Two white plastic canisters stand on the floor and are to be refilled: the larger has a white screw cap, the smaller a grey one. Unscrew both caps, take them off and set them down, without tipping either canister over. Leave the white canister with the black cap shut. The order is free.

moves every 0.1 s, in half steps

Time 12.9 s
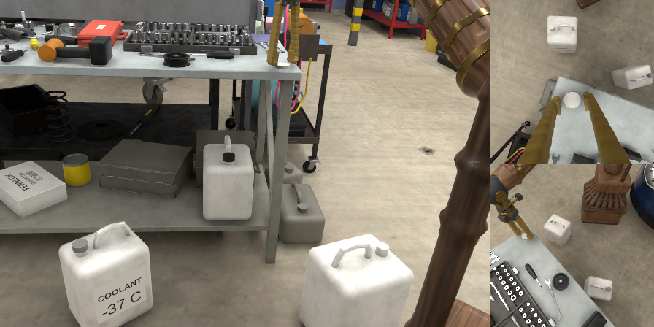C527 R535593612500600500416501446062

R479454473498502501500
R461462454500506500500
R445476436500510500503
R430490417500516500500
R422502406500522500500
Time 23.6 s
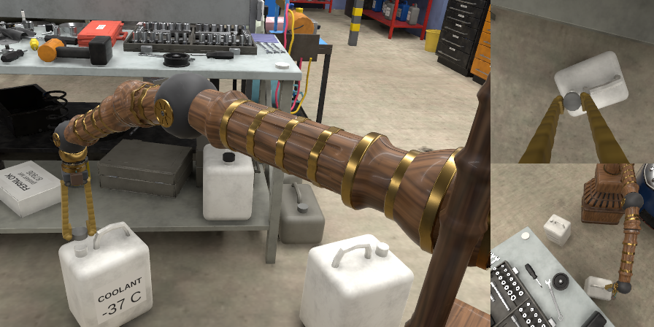C527 R378717524495600495589506546046

R547402518499504498500
R560398526499506498500
R568400531498508497500
R573402532498508497500
R575404530499506496500
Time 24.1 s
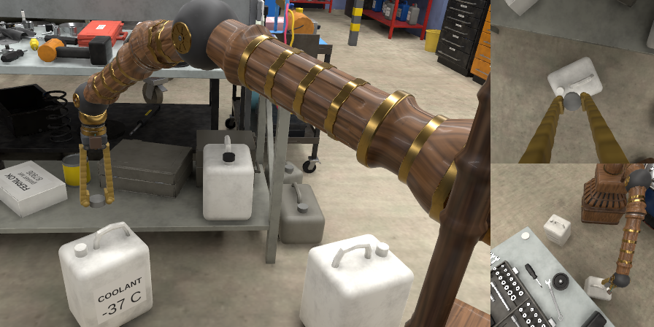C527 R394687531495600496591507540046

R577406534501506494500
R577406534501508494500
R578406535501508494500
R577408534501508494500
R577408534504508495500
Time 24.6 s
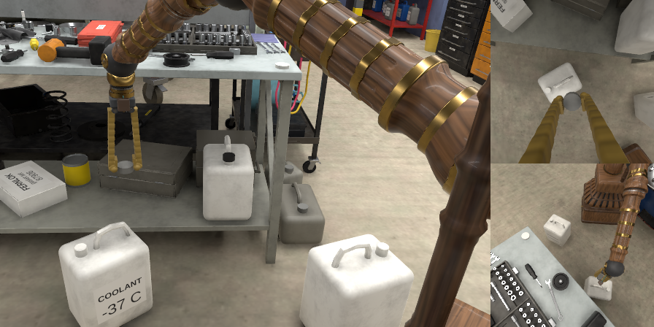C527 R414664540497600497594504534046

R580408534504508495500
R577408534501508494500
R577408534499508496500
R577408534500508497500
R578408535500510497500
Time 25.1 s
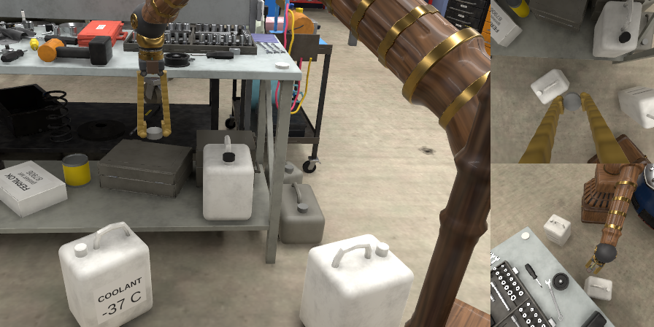C527 R438636550499600500597501526046

R578410535500510497500
R578410535500508497500
R578408535499508498500
R580410537499510498500
R578414538499510498500
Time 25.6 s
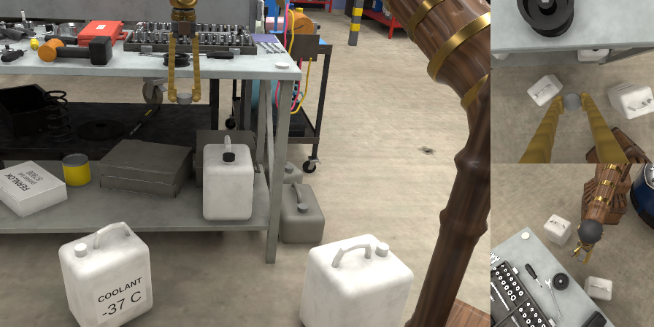C527 R460610560499600500599501517046

R581416543499508498500
R582420550500508497500
R582426558500510497500
R581444570499512498500
R579460581500512500500
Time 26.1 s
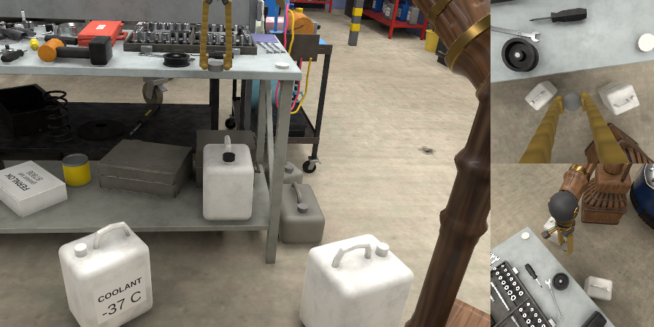C527 R483590576500600500600500507046

R579476591502512499500
R575488597502510499500
R567502589502508499500
R560510582502508499500
R549520570502508499500
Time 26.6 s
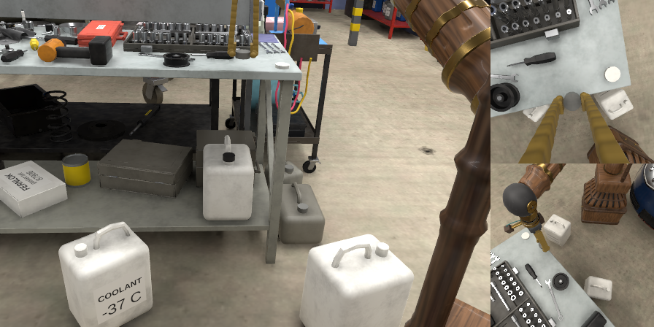C527 R501586598499600500600501499046

R539530556502506499500
R526536538
R513538522502502499500
R504532509
R500524503
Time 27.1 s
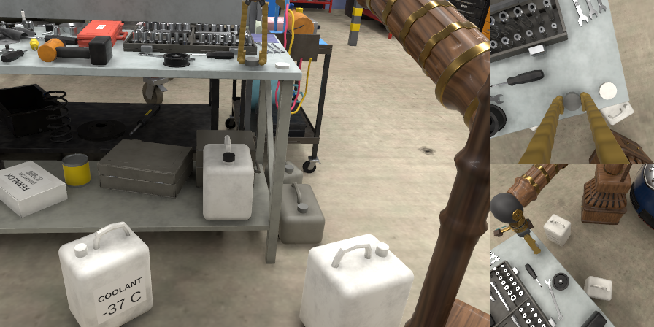C527 R509595610500600500600500494046

hold
R499502498
hold
hold
R500500500500500500516
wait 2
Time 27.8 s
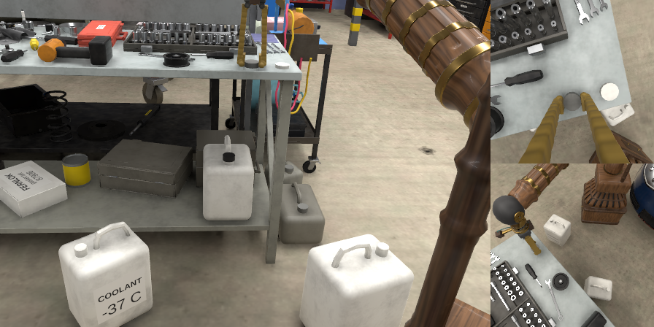C527 R509597610500600500600500495046

hold
hold
hold
hold
hold
R500496500
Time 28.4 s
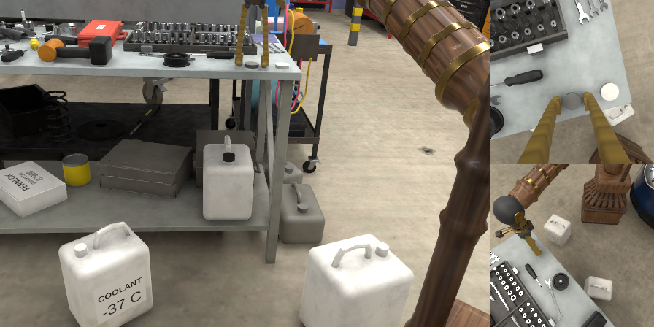C527 R509597610500600500600500495062

R500482500
R500464497
R504446488
R508434477500500500520
R515432458
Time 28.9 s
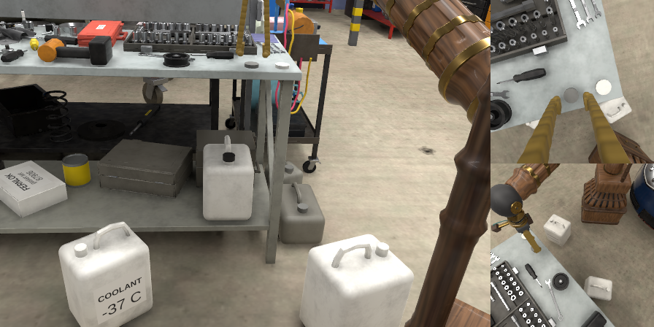C527 R510586607500600501600500495062

R519436443
R520448442
R518460449
R515470458
R510478469
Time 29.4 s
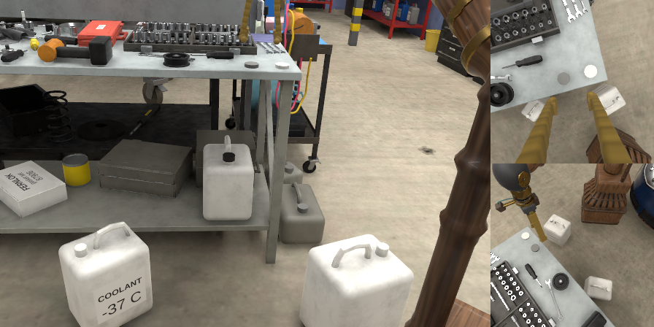C527 R514574594500600501600500495082

R506490481
hold
hold
hold
hold
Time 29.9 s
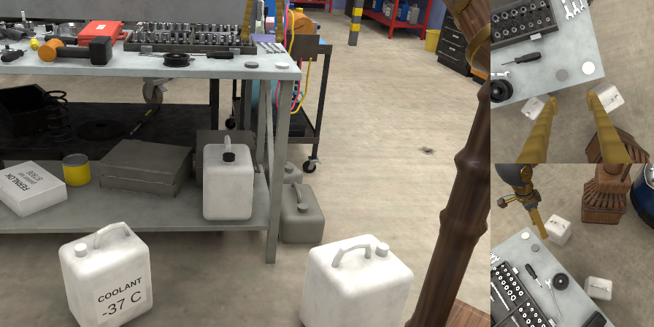C527 R515572591500600500600500495082

hold
hold
hold
hold
hold
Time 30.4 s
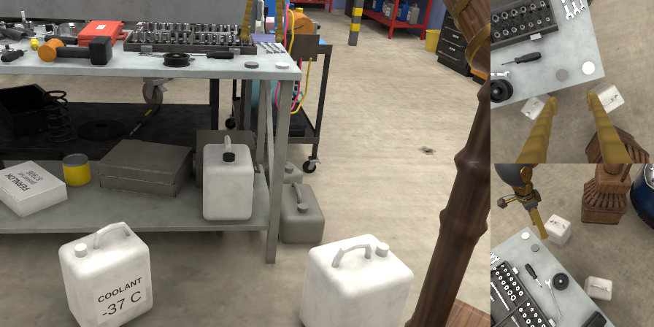C527 R515572591500600500600500495082

hold
hold
hold
hold
hold
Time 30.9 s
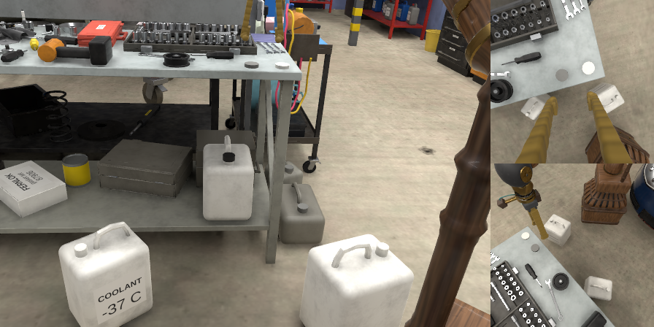C527 R515572591500600500600500495082

done
